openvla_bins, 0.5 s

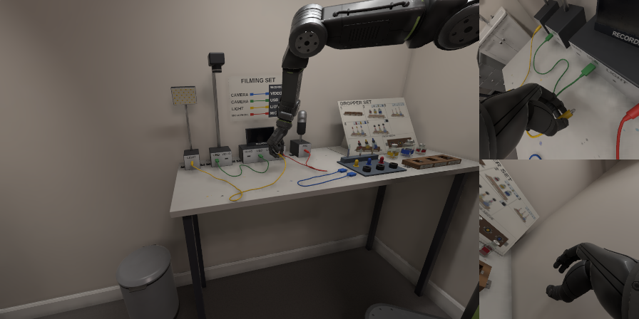R 1009 -97 756, 29 42 86, 8 -91 41, 30, tips 12 18 104, 20 61 105, 5 61 105, -8 33 56, -18 33 50. L 171 -24 858, 37 85 39, 90 -42 7, 6, tips 13 -31 104, 20 -49 105, 5 -50 104, -9 -35 47, -18 -35 43. Base. Camera 1164, -4 -94 -33

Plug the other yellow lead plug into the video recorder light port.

128 128 128 128 128 128 96 128 128 128 128 128 128 128 128 128 128 128 128 128 128 128 119 129 178 141 122 129 0 128 128 128 128 128 128 128 128 128 128 128 128 128 128 128 128 128 128
